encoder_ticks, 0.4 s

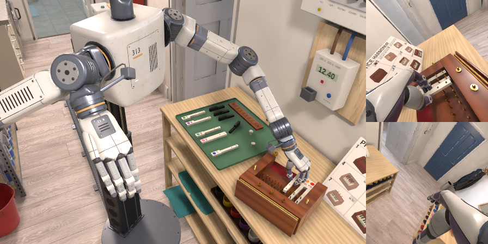R joints 116 95 -83 132 -101 94 -127, 390 -410 577, 0 0 -100, 94 -34 0, 96, tips 15 -12 123, 21 106 124, 4 106 125, -13 107 122, -28 104 102. L joints 58 33 -91 63 43 -28 48, 669 215 131, 3 -4 -100, -99 16 -4, 7, tips 15 -36 124, 23 -58 126, 7 -58 125, -10 -43 56, -22 -42 51. Torso joints 912. Base. Camera 741 -711 1056, -43 66 -61, 84 55 0
3365,3129,1099,3549,902,3122,603,96,15,-12,123,21,106,124,4,106,125,-13,107,122,-28,104,102,2711,2429,1011,2766,2536,1729,2596,7,15,-36,124,23,-58,126,7,-58,125,-10,-43,56,-22,-42,51,912,0,0,2048

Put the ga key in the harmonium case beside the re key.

3364,3129,1099,3549,901,3122,603,96,15,-12,123,21,106,124,4,106,125,-13,107,122,-28,104,102,2703,2420,1007,2748,2537,1748,2584,0,17,-53,118,22,-49,122,6,-51,122,-11,-42,57,-22,-42,51,912,0,0,2048
